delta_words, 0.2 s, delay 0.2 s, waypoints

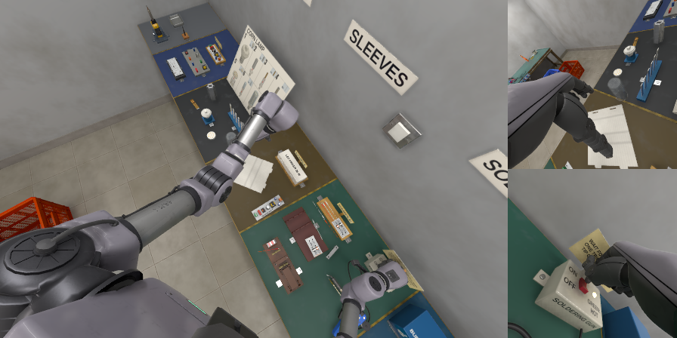R 552 884 -102, 46 88 -14, 82 -36 45, 0, tips 41 76 97, 21 51 123, 5 40 64, -11 37 58, -27 36 55. L 7 719 418, 5 100 4, 100 -4 -7, 96, tips 15 12 123, 26 -105 124, 5 -106 125, -16 -106 122, -40 -102 103. Base. Camera 949, 0 93 36, 100 0 0

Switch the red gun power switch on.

R left 1 down 5 tipleft 1i501507503m500500500r500500500l500500500 L left 2 tipaway 0 B500500500
